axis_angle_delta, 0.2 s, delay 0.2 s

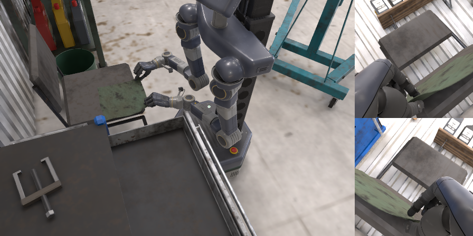R 351 -327 498, 76 23 -61, 59 18 79, 1, tips 15 33 124, 16 55 126, 6 44 74, -10 40 66, -21 39 60. L 349 -121 498, 72 -30 -62, -57 23 -78, 0, tips 15 -36 125, 17 -51 125, 6 -44 75, -10 -40 66, -21 -39 59. Camera 544 932 1664, -21 -60 -77, -94 33 0

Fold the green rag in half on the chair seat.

right position: -0.1 0.0 -0.2; gripper: 0.0; thumb: 0.0 0.6 0.0; index: 0.1 -0.7 -0.2; middle: 0.0 0.0 0.1; ring: 0.0 0.0 0.0; little: 0.0 0.0 0.0
left position: -0.2 0.1 -0.3; thumb: 0.1 -1.1 -0.3; index: 0.1 0.8 -0.3; middle: 0.0 0.0 -0.2; ring: 0.0 0.0 -0.2; little: 0.0 0.0 -0.1
